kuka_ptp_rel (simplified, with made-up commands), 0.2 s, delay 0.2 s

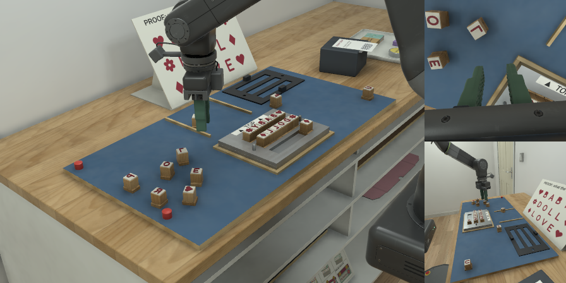R joints -21 37 85 0 58 -9, 548 117 101, -1 -1 -100, 50 -87 0, 28. Torso joints 459. Camera -111 864 604, 57 -67 -48, -77 -63 -4

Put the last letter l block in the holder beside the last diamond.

PTP_REL {A1 -0.71, A2 0.98, A3 -1.55, A4 -0.07, A5 0.67, A6 -4.80}
GRIP(27.3)
